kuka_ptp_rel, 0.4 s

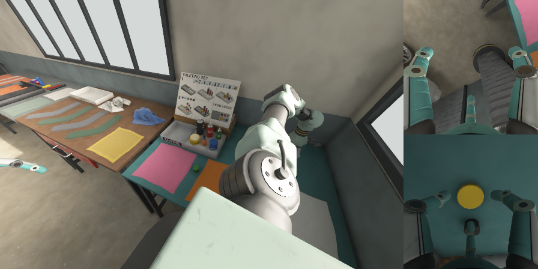R joints 113 87 107 57 45 68 -31, -116 -773 60, 0 0 -100, 55 84 0, 84, tips 0 -50 146, 43 25 146, -43 25 146. L joints 106 14 -92 74 -115 118 -69, 549 46 348, 0 0 -100, 0 -100 0, 142, tips 0 82 147, 71 -41 147, -71 -41 147. Torso joints 442. Base. Head -60 42. Camera 65 -77 664, 37 -64 -67, -87 -50 0

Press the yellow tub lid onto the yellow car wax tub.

R: PTP_REL {A1 0.17, A2 0.42, A3 0.39, A4 -0.54, A5 -0.53, A6 -0.32, A7 0.48}
R: GRIP(84.3)
L: PTP_REL {A1 0.02, A2 0.02, A3 0.03, A4 0.12, A5 -0.01, A6 0.01, A7 0.10}
